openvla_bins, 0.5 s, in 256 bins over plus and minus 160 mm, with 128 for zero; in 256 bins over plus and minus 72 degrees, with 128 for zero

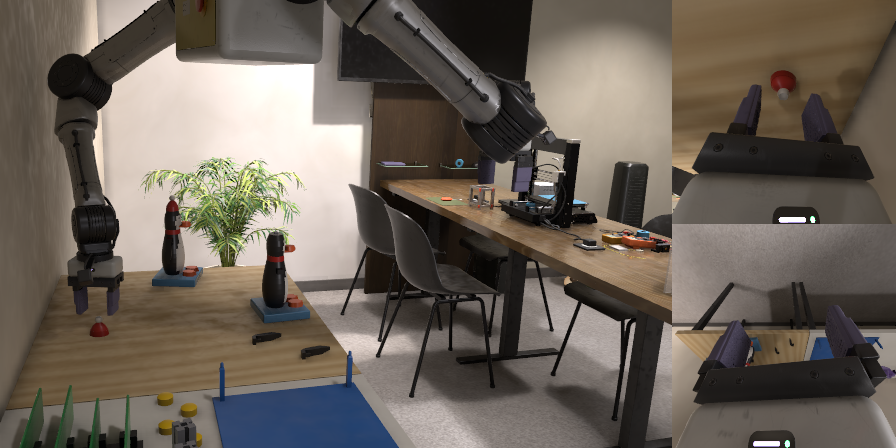R 351 -89 1323, -4 98 22, 45 21 -87, 94. L -489 169 1288, -4 98 21, -100 -4 0, 52. Base. Camera 1323, 4 -98 -22

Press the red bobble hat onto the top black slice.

128 128 128 128 128 128 255 127 156 135 128 127 128 140 128 128 128
